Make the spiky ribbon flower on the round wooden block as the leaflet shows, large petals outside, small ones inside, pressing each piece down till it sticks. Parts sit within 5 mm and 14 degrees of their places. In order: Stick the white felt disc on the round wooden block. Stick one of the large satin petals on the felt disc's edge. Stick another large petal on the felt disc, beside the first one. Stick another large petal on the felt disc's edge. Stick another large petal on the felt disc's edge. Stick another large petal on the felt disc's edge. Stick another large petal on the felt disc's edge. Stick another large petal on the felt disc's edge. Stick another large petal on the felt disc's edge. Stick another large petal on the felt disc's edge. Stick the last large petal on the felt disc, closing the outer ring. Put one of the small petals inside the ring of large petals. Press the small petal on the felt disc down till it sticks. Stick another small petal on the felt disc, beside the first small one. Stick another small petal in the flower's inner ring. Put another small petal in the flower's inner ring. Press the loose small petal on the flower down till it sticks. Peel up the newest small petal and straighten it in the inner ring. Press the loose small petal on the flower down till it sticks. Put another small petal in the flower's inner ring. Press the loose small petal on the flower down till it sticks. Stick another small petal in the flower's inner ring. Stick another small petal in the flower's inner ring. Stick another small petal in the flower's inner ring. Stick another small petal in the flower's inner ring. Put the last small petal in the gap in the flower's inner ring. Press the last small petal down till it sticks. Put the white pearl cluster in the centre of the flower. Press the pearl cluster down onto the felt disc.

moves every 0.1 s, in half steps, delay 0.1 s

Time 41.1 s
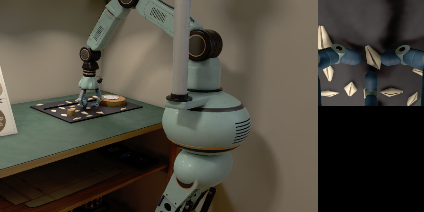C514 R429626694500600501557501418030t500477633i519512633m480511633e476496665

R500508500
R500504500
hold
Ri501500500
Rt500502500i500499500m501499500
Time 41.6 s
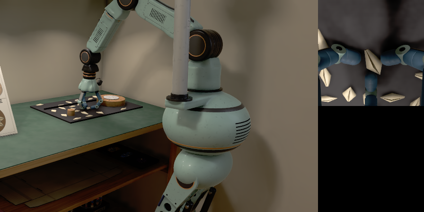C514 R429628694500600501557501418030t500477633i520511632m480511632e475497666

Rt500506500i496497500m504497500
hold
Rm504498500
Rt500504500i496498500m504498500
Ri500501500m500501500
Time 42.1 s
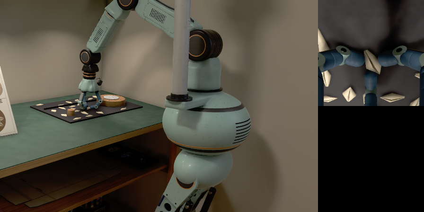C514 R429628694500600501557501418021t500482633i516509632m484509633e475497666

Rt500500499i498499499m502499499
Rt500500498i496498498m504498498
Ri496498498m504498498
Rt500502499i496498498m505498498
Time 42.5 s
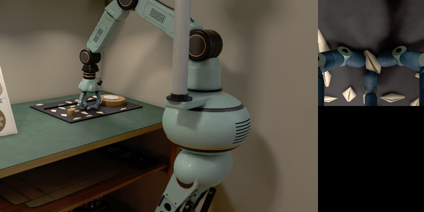C514 R429629694500600501557501418020t500483632i516509632m484509632e475497666

hold
hold
R500492500i496498498
R501482501
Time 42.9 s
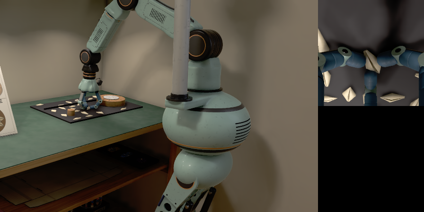C514 R429628694500600501557501418018t500484632i516508632m485508632e475497666

R503474506
R505470511500504500500
R518468527500518500500
R529464547497532500500
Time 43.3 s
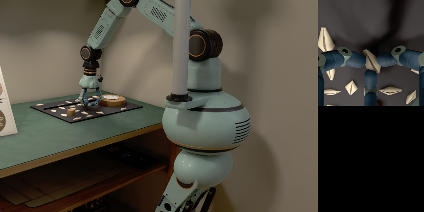C514 R430623696499600501554501416018t500484632i516508632m485508633e478492666

R541466566496546501500
R546470578494554503500
R546478575496554501500
R538486563496550501500
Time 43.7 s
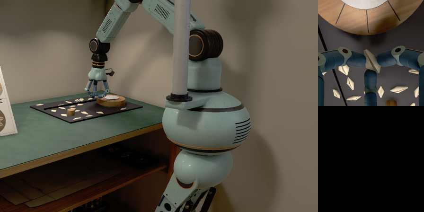C514 R439616710498600498522499402018t500484632i516508632m485508633e486489674

R524492543497538500500
R514496523497526500500
R505498509499514499500
hold
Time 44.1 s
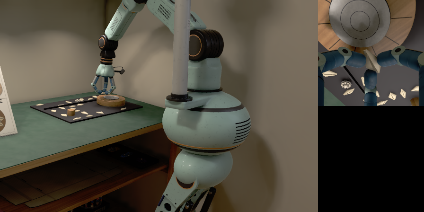C514 R443614718497600496497496400018t500484632i516508632m485508633e489490677

hold
R501512501500504500500i494498498m506499497
R500522503500508500500
R500522503500506500500
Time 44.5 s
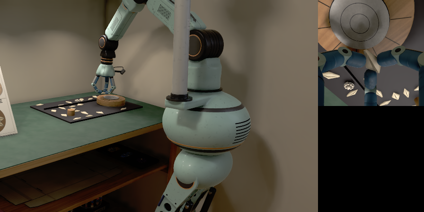C514 R444616718497600496493496400018t500484632i516508632m485508632e488491678

R500516500i494498497
R500512500
R500508500t500501500i496499498m505499498
R500504500i498500499m502500499
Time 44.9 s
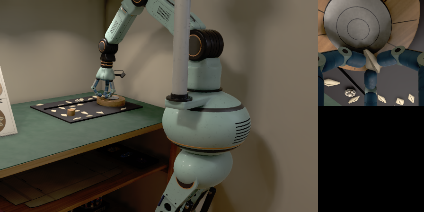C514 R444619719497600496491496400018t500484632i516508632m485508633e488493679

Rt500499500i501501500m499501500
Rt500496500i503502500m497502500
hold
hold
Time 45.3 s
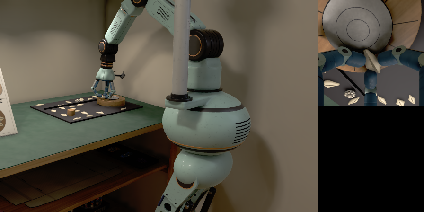C514 R444619719497600496491496400022t500482632i517509633m483509633e488493679

hold
Ri499500500
Ri499500500
Rt500499500
hold
Rt500498500i501501500m499501500
R501492499
R502484496499504501500
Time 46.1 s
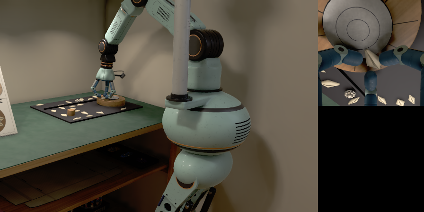C514 R444619718497600496491496400027t500478632i518510633m481510633e488493679

R509488492493518504500
R514496489487528507500
R510502493490520507500
R503506497
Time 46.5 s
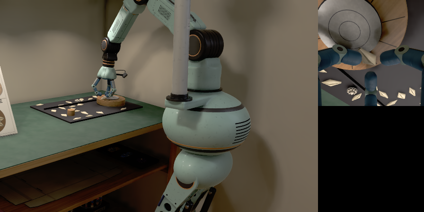C514 R446617717493599491478490403028t500478632i519511633m481511633e490491680

R499510499499502501500
R499508499
R500504500
hold
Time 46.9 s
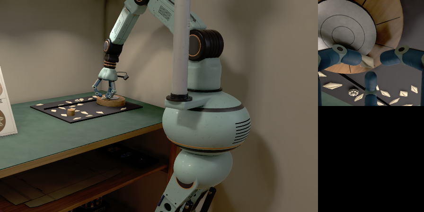C514 R445619716492599490476489404028t500478632i519511633m481511633e490492680

hold
hold
R500502500
R500504500
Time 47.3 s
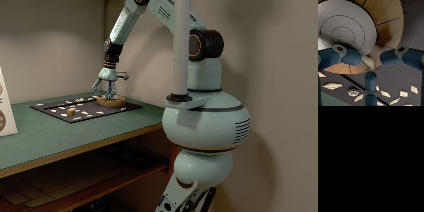C514 R446619716492599490476489403028t500478632i519511633m481511633e490492680

hold
R500502500
hold
Rt500499501
hold
R500502500
R500504500
Rt500499502
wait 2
R500492500
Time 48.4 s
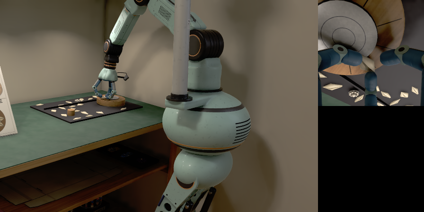C514 R446619716492599491476489403028t500479632i519511633m481511633e490492680

R500480497t500497502i501501500m499501500
R500474492
R500474480501502499500t500500499
R500482453502506496500
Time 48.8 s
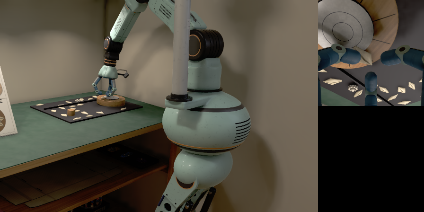C514 R446614714492599491476489404031t500476634i520512633m480511633e491488678

R498488425503510494500
R498500400506514494500
R499508388506516494500
R498514394506516494500
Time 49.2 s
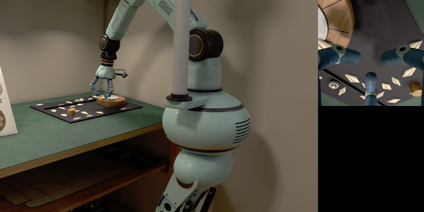C514 R446614694495600496466494406030t500477633i520512633m480512633e488480667

R500514407506516494500
R500512434504514496500
R500508459503510497500
R500506480
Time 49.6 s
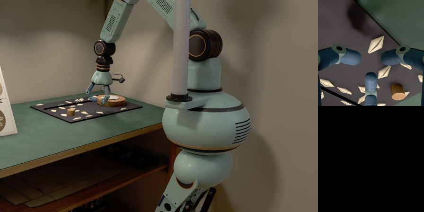C514 R446616679498600500457500410030t500477633i520512633m480512633e484478659

hold
hold
hold
R500532503
R500560503
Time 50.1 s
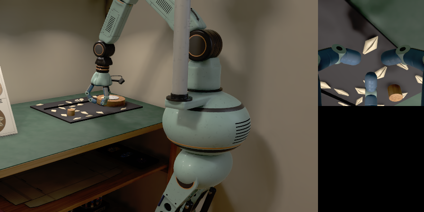C514 R446617679498600500456500410030t500477633i520512633m480512633e483480659

R500556503
R501532501
R500518500
R500512500
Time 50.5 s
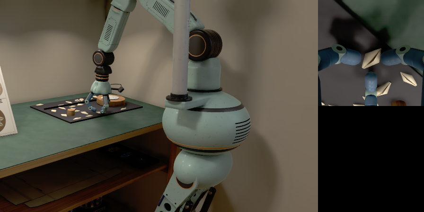C514 R446628679499600500456499410030t500477633i520512633m480512633e479487661

R500506500501500499500
hold
hold
Rt500505500i496497501m504497500
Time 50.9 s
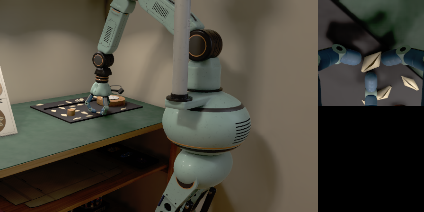C514 R446628679499600501456500410030t500477633i520512632m480512633e479487661

hold
Rt500505500m504497500
Rt500504500i496497500m505498500
Ri496497500m505498500
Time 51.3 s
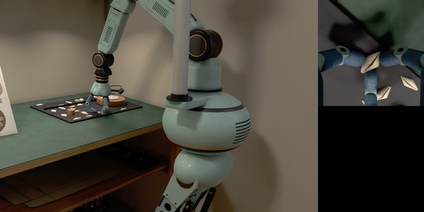C514 R446628679499600501456500410022t500482633i517510633m484509633e479487661

Rt500499499i499499499m502499499
Rt500501498i496498497m503498497
hold
Ri497498498
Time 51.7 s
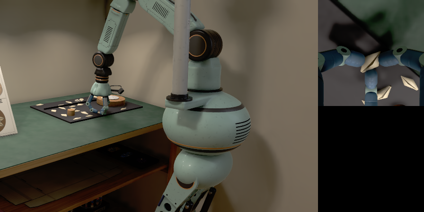C514 R446629679499600501456500410020t500482632i516510632m485508632e479487661

hold
Ri498498499
Rm501498499
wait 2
R500492500
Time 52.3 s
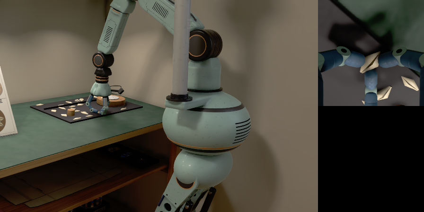C514 R446629679499600501456500410019t500482632i516510631m485508632e479487661

R500484503
R501476507500502500500
R502472514499508501500i499497500
R503470533497522500500
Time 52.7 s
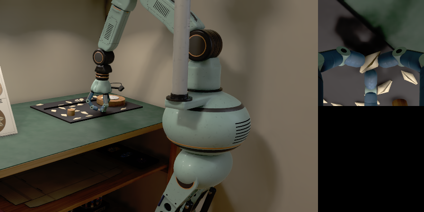C514 R446624681499600500454500411019t500482632i516510632m485508632e481484661

R507468554497540500500
R509470574497554500500
R512474585496564498500
R512478591496570498500t500503499i498497498m502498499
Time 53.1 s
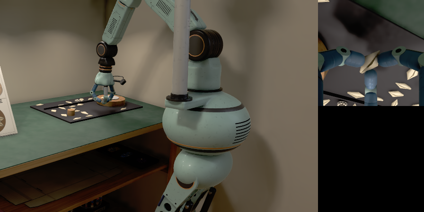C514 R448618693499600499429498430019t500482632i516509632m485508632e485482665

R512482588496570498500
R511488578497568497500
R507492565497562497500
R505494543499546499500
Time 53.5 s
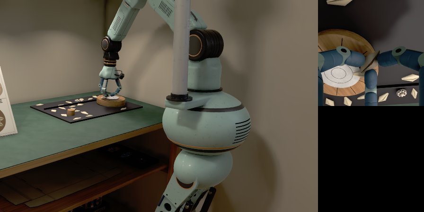C514 R450615711499600496403499475019t500482632i516509632m486508632e490484674

R502498523499530499500
R501500507500514500500
hold
hold
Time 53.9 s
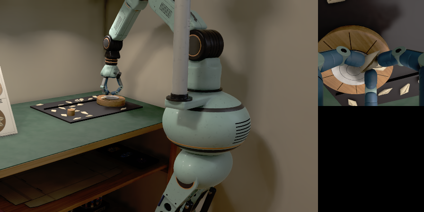C514 R450614715499600495400499494019t500482632i516509632m486508632e491486677

R499510501500504500500t500504498i497496498m502497499
R499522501500506500500
R499524501500504500500
R500518500m502497498
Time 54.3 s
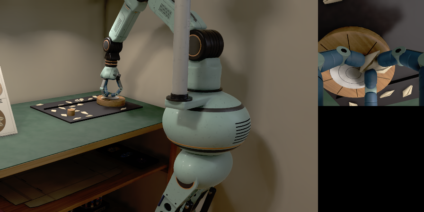C514 R450617715499600496400499497019t500482632i516509633m486508633e491488678

R500512500
R500508500t500503499i498497498m501498499
Rt500501499i499499499m500499499
R500502500t500499500i501501500m499501500
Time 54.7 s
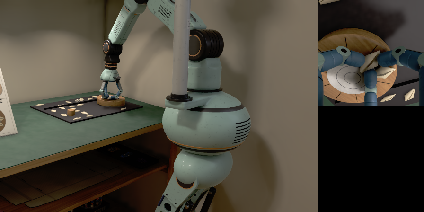C514 R450619715499600496400499497019t500482632i516509633m486508633e490490678

Rt500497500i503501500m497502500
hold
Rt500499500i502501500
hold
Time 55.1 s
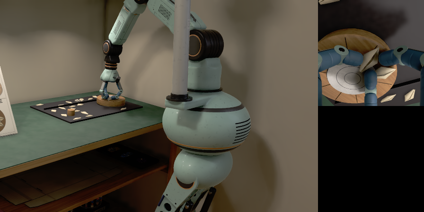C514 R450619715499600496400499497024t500480632i518511633m484509632e490490678

hold
Rm499501501
hold
R500496500t500498500i501501500m497502501
R501488499
R507486496496510498500m497502501
R516492496487526498500m499501500
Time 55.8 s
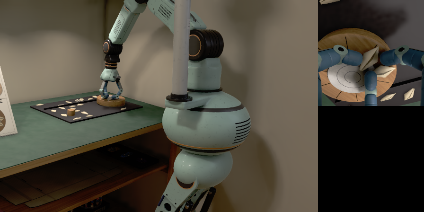C514 R450618715499600495400499498028t500478632i519511633m481510633e490489678

R517500498484526498500
R510506499492514500500
R503508500497504500500
R500508500
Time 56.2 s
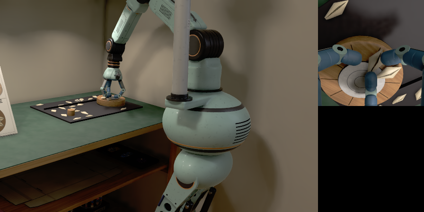C514 R453618714499599488401500513029t500478632i519512633m481511633e492490680

R500506500
R500504500
hold
hold
